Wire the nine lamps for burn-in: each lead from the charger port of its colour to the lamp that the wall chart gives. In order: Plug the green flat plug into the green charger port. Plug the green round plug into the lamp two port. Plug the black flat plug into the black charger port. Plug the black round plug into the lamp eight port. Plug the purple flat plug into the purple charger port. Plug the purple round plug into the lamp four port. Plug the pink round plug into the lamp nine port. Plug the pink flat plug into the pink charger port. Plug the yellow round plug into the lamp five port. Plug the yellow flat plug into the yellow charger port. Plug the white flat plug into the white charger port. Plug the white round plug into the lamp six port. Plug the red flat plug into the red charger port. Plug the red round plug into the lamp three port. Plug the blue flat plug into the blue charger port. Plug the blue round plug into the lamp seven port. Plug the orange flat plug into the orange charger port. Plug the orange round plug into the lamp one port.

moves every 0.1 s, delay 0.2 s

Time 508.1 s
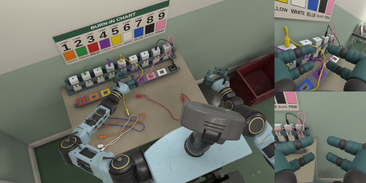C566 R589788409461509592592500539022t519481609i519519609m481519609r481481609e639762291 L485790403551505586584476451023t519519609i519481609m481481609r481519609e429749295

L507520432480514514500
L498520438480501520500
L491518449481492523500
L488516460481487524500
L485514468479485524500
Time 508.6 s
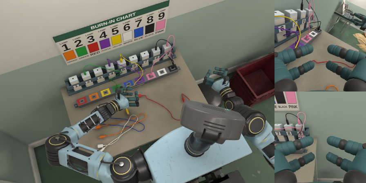C566 R589788409461509592592500539022t519481609i519519609m481519609r481481609e639762291 L491797378569530565572469438023t519519609i519481609m481481609r481519609e421734290

L483513475477482524500
L481511480474481524500
L480511485471479522500
L481511488466479521500
L482512490461479519500
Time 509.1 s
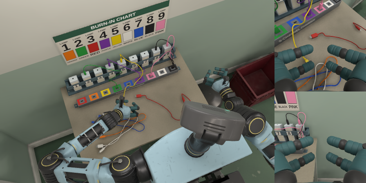C566 R589788409461509592592500539022t519481609i519519609m481519609r481481609e639762291 L484804365538569562591481464023t519519609i519481609m481481609r481519609e419737276

L485511492458480516500e515501558
L489510494459483512500e519500559
L493509496465486508500
L495509497474491505500
L497508497484495503500
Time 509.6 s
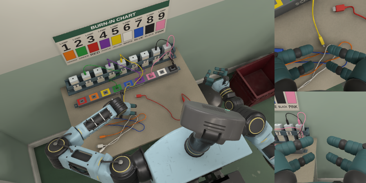C566 R589788409461509592592500539022t519481609i519519609m481519609r481481609e639762291 L476810360505597523600495498023t519519609i519481609m481481609r481519609e423738292

hold
hold
L500500499500499500500
hold
hold
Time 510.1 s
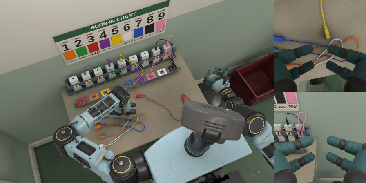C566 R589788409461509592592500539022t519481609i519519609m481519609r481481609e639762291 L474813358500600500600500506023t519519609i519481609m481481609r481519609e427739301

L505504508500494500500t500497500i500503500m500503500r500498500
L511510517500488500500t500497499i500504498m500504498r500496498
L517520526500482500500t500498500i500502500m500502500r500498500
L520527530500479500500t500497498i500505497m500505497r500495497
L519534527501481500500t500500501i500500501m500500501r500500501
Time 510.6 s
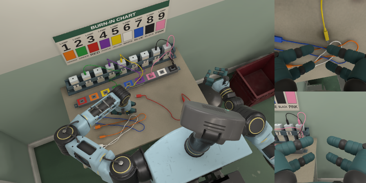C566 R589788409461509592592500539022t519481609i519519609m481519609r481481609e639762291 L476815361500600500599500512019t519517609i519483609m481483609r481517609e429740304

L515536520501485500500t500500501
L509530511501491500500t500501501
L504520505
L501511501
L500506499
